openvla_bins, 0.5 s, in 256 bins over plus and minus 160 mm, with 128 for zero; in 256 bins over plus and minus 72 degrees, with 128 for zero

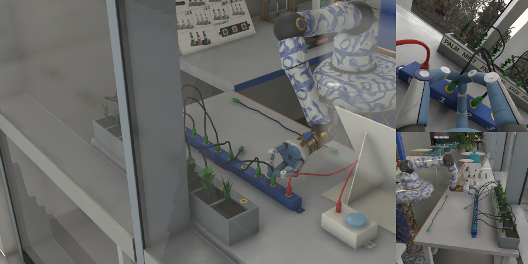R 202 113 1771, -70 46 -55, -71 -34 61, 2, tips 0 -13 133, 0 2 133, -10 6 132. Base. Camera 1013, -5 -88 -47

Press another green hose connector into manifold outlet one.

129 130 127 163 106 152 0 128 129 127 128 128 128 129 128 128 128 128 128
